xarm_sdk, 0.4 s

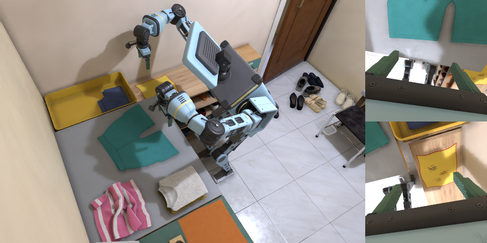R 438 -404 572, 1 0 -100, 0 -100 0, 110. L 494 13 537, 1 0 -100, 0 -100 0, 110. Base. Camera 886 871 1754, -30 -52 -80, -89 46 4
right.set_servo_cartesian([438.3, -404.4, 572.3, -179.9, -0.3, -0.1])
right.set_gripper_position(850)
left.set_servo_cartesian([494.5, 13.4, 536.7, -179.9, -0.3, 0.1])
left.set_gripper_position(850)
base.move(0.0, 0.0, 0.0)

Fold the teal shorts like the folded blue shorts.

right.set_servo_cartesian([442.4, -403.2, 570.7, -180.0, 0.0, -0.1])
left.set_servo_cartesian([498.6, 14.7, 534.3, -180.0, 0.0, 0.1])
base.move(91.7, 26.0, -2.8)
